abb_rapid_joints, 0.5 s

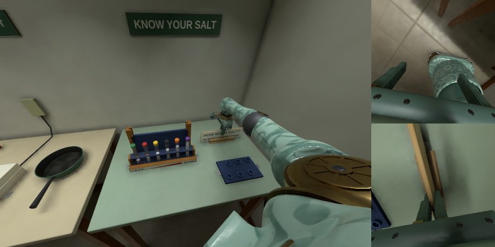R joints 64 51 -53 24 100 -92 -66, 475 -634 868, 0 0 -100, 89 -46 0, 8. L joints -11 9 -7 119 51 -126 55, 278 239 761, 0 0 -100, 0 -100 0, 110. Torso joints 367. Base. Head -38 37. Camera 125 -53 1418, 63 -49 -60, -61 -79 0
T_ROB_R: MoveAbsJ [64.3,50.8,-53.5,24.3,99.5,-91.9,-66.0], vmax, fine, tool0;
T_ROB_R: g_MoveTo 7.7;
T_ROB_L: MoveAbsJ [-11.2,9.3,-6.7,118.9,51.5,-126.0,55.0], vmax, fine, tool0;
T_ROB_L: g_MoveTo 110.0;
Set_torso [366.9];
Set_base [0.0,0.0,0.0];
Set_head [-37.6,36.8];

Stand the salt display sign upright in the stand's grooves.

T_ROB_R: MoveAbsJ [63.4,54.2,-52.8,31.9,101.0,-95.4,-60.7], vmax, fine, tool0;
T_ROB_R: g_MoveTo 0.0;
T_ROB_L: MoveAbsJ [-11.2,9.3,-6.7,119.0,51.5,-126.0,55.0], vmax, fine, tool0;
Set_base [0.0,-0.1,0.0];
Set_head [-37.5,36.9];
